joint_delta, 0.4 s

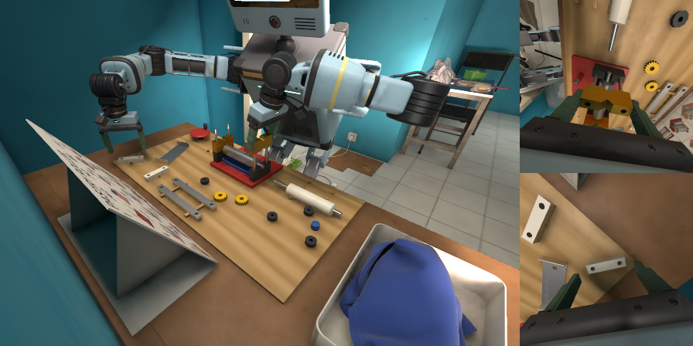R joints 139 52 -106 85 -82 86 -12, 588 -364 66, 0 0 -100, 69 -72 0, 95. L joints 137 36 -84 114 -71 83 -21, 442 78 153, -5 -26 -97, 98 -18 -1, 80. Torso joints 266. Base. Camera 1002 401 470, -72 -42 -55, -51 86 2

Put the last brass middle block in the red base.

R497500499500499498500500 L474505469520458467504485 T502 B500500500
